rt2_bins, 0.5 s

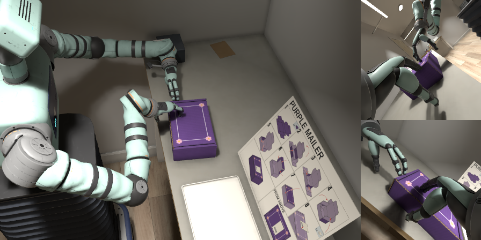R 444 87 928, 16 21 -96, 98 7 18, 70, tips 12 -2 104, 18 80 105, 3 80 105. L 483 209 904, 3 -57 -82, -3 82 -57, 81, tips 13 10 103, 18 -81 106, 3 -88 106. Base. Camera 305 -824 1956, 13 65 -75, 98 -20 0

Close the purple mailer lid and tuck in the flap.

0 127 128 125 128 128 128 37 128 128 128 128 128 128 128 128 128 126 128 123 134 129 129 31 128 128 128 128 126 127 128 126 127 128 128 128
